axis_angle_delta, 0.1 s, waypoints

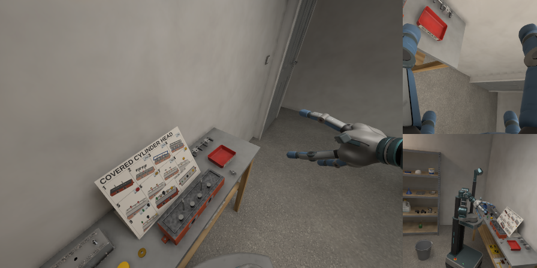R 336 -269 413, 86 12 -49, 30 -91 30, 160, tips 0 -93 158, 93 0 158, 0 93 158, -93 0 158. Base. Head -10 37. Camera 26 147 724, 78 -14 -61, -18 -98 0

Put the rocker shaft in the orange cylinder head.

position: -0.1 0.0 0.1
base: 4.0 0.3 8.9
